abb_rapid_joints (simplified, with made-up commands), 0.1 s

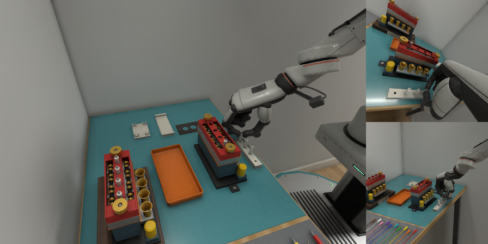R joints -3 -3 131 -53 23 57, 578 -6 34, 6 -2 -100, 94 -32 6, 0, tips 24 52 154, 26 78 156, 9 62 104, -14 57 92, -30 56 84. Torso joints 415. Base. Camera 845 469 462, -13 -80 -59, -99 16 1
MoveAbsJ [-3.4,-2.6,130.5,-52.9,22.9,56.9], v10, fine, tool0;
g_MoveTo 0.0;
Set_thumb [24.4,51.8,154.2];
Set_index [26.4,77.8,156.4];
Set_middle [9.3,61.6,104.0];
Set_ring [-13.9,57.2,92.4];
Set_little [-30.3,55.8,83.6];
Set_torso [414.8];
Set_base [0.0,0.0,0.0];

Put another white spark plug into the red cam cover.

MoveAbsJ [-3.4,-2.8,130.5,-52.5,23.0,56.3], v20, fine, tool0;
g_MoveTo 0.4;
Set_thumb [26.4,62.8,149.3];
Set_index [28.3,68.2,150.7];
Set_middle [9.3,61.6,99.0];
Set_ring [-13.8,57.2,88.4];
Set_little [-29.3,56.8,79.6];
